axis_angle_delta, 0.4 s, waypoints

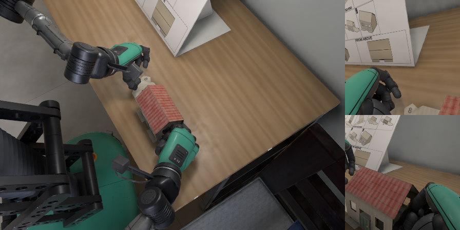R 404 -53 12, -4 64 -76, 82 46 34, 0, tips 21 44 81, 19 40 121, 6 43 74, -10 40 66, -22 39 60. L 380 109 34, 20 -8 -98, -60 -80 -6, 20, tips 16 -22 107, 17 -71 108, 6 -43 74, -10 -40 66, -21 -39 59. Base. Camera 362 -306 659, 9 41 -91, 96 -28 -3

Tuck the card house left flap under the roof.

right position: -0.1 -0.2 -0.8; rotation: -0.92 0.32 0.21 0.6; thumb: 0.0 0.0 0.0; index: 0.0 0.0 0.0; middle: 0.0 0.0 0.0; ring: 0.0 -0.1 0.0; little: 0.0 0.0 0.0
left position: 0.4 0.3 -0.9; rotation: -0.31 0.55 0.77 5.3; gripper: 1.9; thumb: 0.0 -0.1 0.0; index: 0.0 0.0 -0.1; middle: 0.0 -0.1 0.0; ring: 0.0 0.0 -0.1; little: 0.0 0.0 0.1
base: 0.0 0.0 0.0
